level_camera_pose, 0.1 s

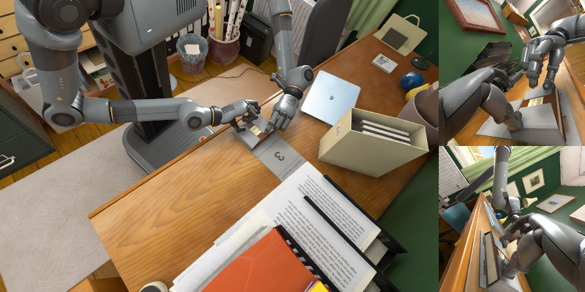R 168 655 457, 73 68 -8, 63 -62 46, 40, tips 16 8 117, 27 86 118, 6 44 75, -13 41 66. L 230 659 427, -35 78 -52, 25 61 75, 38, tips 17 -10 115, 27 -85 119, 6 -44 75, -13 -40 67. Base. Camera 1378, 7 88 47, 100 -8 0
R542664364573568492563438546040t500500500i500500500m500500500r500500500 L558665357465578448525561575038t500500500i500500500m500500500r500500500 B500500500

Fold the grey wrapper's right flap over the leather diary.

R542665364572568490564439547041t503498500 L557667357465578448524562575055t498516500r500499499
